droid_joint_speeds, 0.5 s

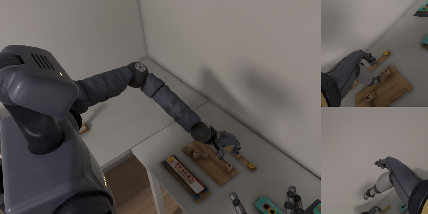R joints -22 35 38 142 -100 32 -117, 418 -277 1305, 50 87 3, 85 -50 20, 96, tips 15 -12 123, 21 106 124, 4 106 125, -13 107 122, -28 104 102. L joints 76 25 -114 84 31 -52 94, 609 100 900, 5 0 -100, -100 0 -5, 42, tips 15 -18 124, 23 -75 126, 6 -75 125, -10 -40 66, -22 -39 59. Torso joints 831. Camera 145 -516 1878, 24 70 -67, 90 -42 -12

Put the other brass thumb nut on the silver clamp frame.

[0.00, 0.00, 0.00, 0.00, -0.01, 0.00, 0.00, 0.00, 0.000, 0.000, 0.000, 0.000, 0.000, 0.000, 0.000, 0.000, 0.000, 0.000, 0.000, 0.000, 0.000, 0.000, 0.000, -0.17, -0.58, 0.07, -1.05, 0.32, 0.23, -0.28, 0.57, 0.000, 0.000, 0.000, 0.000, 0.000, 0.000, 0.000, 0.000, 0.000, 0.000, 0.000, 0.000, 0.000, 0.000, 0.000, 0.001]
